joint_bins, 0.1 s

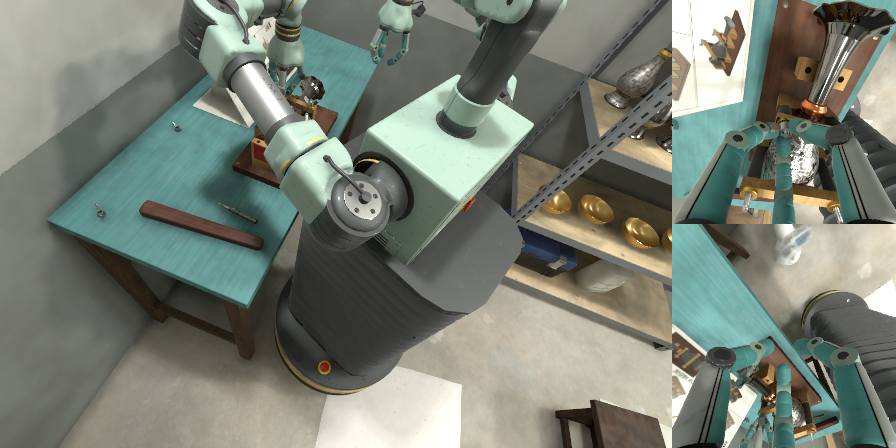R joints 110 66 -88 119 -120 131 48, 386 -338 1030, 0 0 -100, -76 65 0, 28, tips 0 -22 147, 19 11 147, -19 11 147. L joints 107 0 -104 78 -100 96 -66, 501 -68 951, 0 1 -100, -35 -94 -1, 10, tips 0 15 146, 6 -10 147, -10 -7 144. Torso joints 306. Base. Camera -84 478 1522, 27 -50 -83, -71 -68 18

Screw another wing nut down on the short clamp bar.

128 128 128 128 128 128 128 50 128 128 128 128 128 128 128 128 128 129 128 126 129 130 126 85 1 128 128 128 128 128 128 128 128 128 128 128 128 128
